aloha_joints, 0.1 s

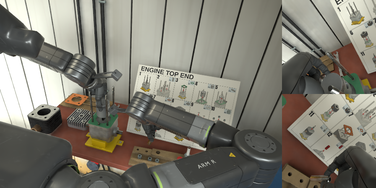R joints 99 54 -92 128 50 -88 70, 475 -219 93, 0 -21 -98, 100 1 0, 2, tips 16 34 124, 17 57 125, 7 45 63, -10 42 56, -22 41 51. L joints 125 15 -103 110 72 -85 111, 486 -12 187, 8 -5 -100, -97 -22 -7, 31, tips 16 -14 125, 15 -75 126, 6 -45 63, -10 -43 56, -22 -42 51. Torso joints 186. Base. Camera -107 -326 633, 82 23 -52, 30 -95 5
[2.187, 0.257, -1.790, 1.927, 1.250, -1.487, 1.931, 0.32, 0.016, -0.014, 0.125, 0.015, -0.075, 0.126, 0.006, -0.045, 0.063, -0.010, -0.043, 0.056, -0.022, -0.042, 0.051, 1.731, 0.946, -1.608, 2.226, 0.876, -1.530, 1.225, 0.02, 0.016, 0.034, 0.124, 0.017, 0.057, 0.125, 0.007, 0.045, 0.063, -0.010, 0.042, 0.056, -0.022, 0.041, 0.051, 0.186, 0.000, 0.000, 0.000]

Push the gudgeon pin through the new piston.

[2.188, 0.257, -1.788, 1.927, 1.251, -1.488, 1.930, 0.16, 0.016, -0.028, 0.123, 0.016, -0.061, 0.123, 0.006, -0.045, 0.063, -0.011, -0.043, 0.056, -0.021, -0.042, 0.052, 1.708, 1.003, -1.542, 2.224, 0.947, -1.406, 1.250, 0.00, 0.018, 0.058, 0.115, 0.020, 0.034, 0.114, 0.007, 0.045, 0.063, -0.011, 0.042, 0.057, -0.021, 0.041, 0.052, 0.186, 0.000, 0.000, 0.000]
